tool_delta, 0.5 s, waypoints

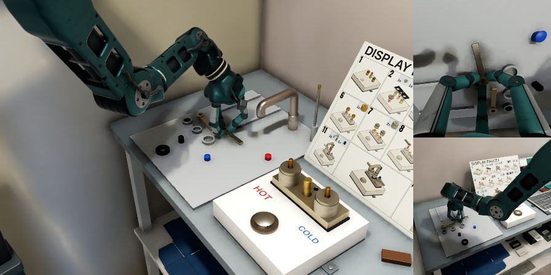R 20 678 960, 0 100 0, -100 0 9, 14, tips 0 -14 151, 15 9 152, -13 7 151. Base. Camera 693, -2 59 80, 100 4 0

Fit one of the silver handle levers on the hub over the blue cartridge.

R501499476500500500497t500521488i470483477m528484479 B500500500
